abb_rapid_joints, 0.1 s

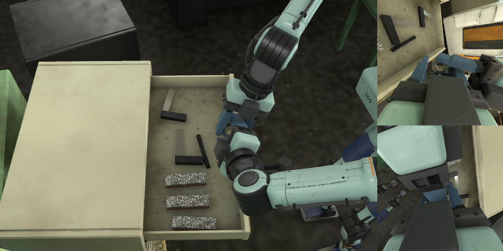R joints -7 41 25 82 -49 51 -26, 528 1 151, 34 13 -93, 91 -30 29, 39. L joints 8 56 17 60 32 70 -39, 529 -5 146, -8 -90 -43, -39 -37 84, 58. Torso joints 333. Camera 724 465 880, -12 -56 -82, -98 21 0
T_ROB_R: MoveAbsJ [-7.0,41.1,24.8,81.7,-48.9,50.6,-25.8], vmax, fine, tool0;
T_ROB_R: g_MoveTo 38.8;
T_ROB_L: MoveAbsJ [7.9,55.9,16.5,59.8,32.5,70.3,-39.3], vmax, fine, tool0;
T_ROB_L: g_MoveTo 58.0;
Set_torso [333.2];

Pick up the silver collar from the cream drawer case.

T_ROB_R: g_MoveTo 28.8;
T_ROB_L: g_MoveTo 18.0;
